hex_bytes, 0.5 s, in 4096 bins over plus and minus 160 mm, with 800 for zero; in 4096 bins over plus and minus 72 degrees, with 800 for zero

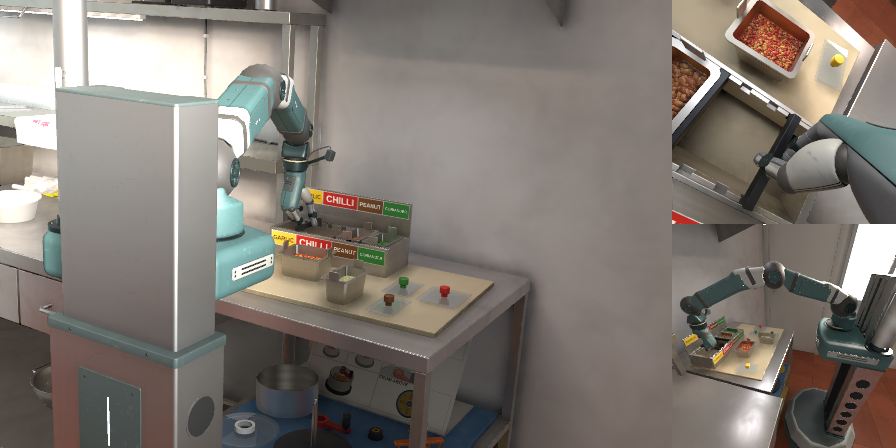R -48 505 1968, 38 80 47, -50 60 -63, 0, tips 44 50 118, 21 50 123, 5 40 64. Base. Camera 1395, 1 25 97, 100 -5 0

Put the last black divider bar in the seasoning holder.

82581C80A800800800FFF800800800800800800800800800800800800
